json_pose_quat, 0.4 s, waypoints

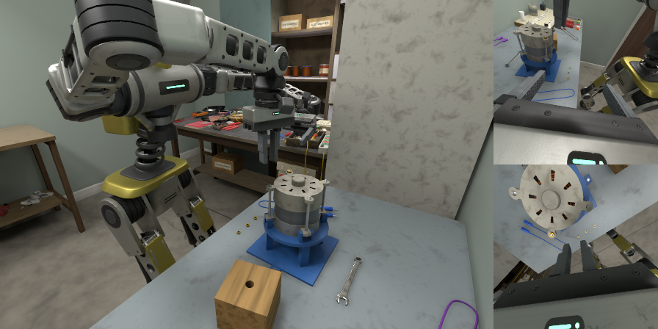R 403 -37 219, 0 0 -100, -55 -83 0, 19. L 374 194 198, -18 -92 -35, -98 19 0, 110. Base. Camera 592 -540 426, -41 83 -39, 90 43 -2
{"right": {"position": [0.403, -0.037, 0.219], "rotation": [0.002, -0.957, 0.289, 0.000], "gripper": 0.019}, "left": {"position": [0.374, 0.194, 0.198], "rotation": [0.439, 0.521, -0.636, 0.363], "gripper": 0.110}, "base": [0.000, 0.000, 0.000]}

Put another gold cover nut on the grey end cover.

{"right": {"position": [0.363, -0.059, 0.203], "rotation": [0.000, -0.993, -0.114, -0.001]}}
